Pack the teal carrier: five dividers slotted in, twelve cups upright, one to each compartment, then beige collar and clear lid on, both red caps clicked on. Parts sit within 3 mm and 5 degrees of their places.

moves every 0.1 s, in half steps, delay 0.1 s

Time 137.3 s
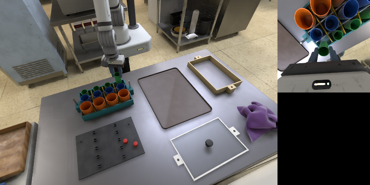C550 R459639396500600500401500516036e456497439

hold
hold
hold
R500516500
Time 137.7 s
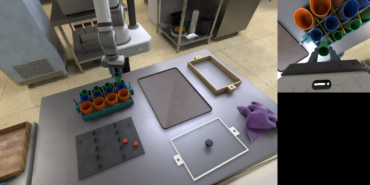C550 R459639396500600500401500516036e456497438

R500534500
R500548500
R500548500
R500538500
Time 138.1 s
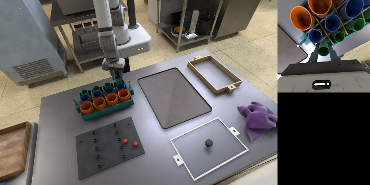C550 R459645396500600500401500516036e457500433

R500528500
R500518500
R500512500499500501510
R500506500500500500508
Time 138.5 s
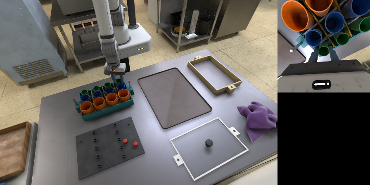C550 R459651396500600500401500516036e457504426

R500502500500500500500
hold
hold
hold
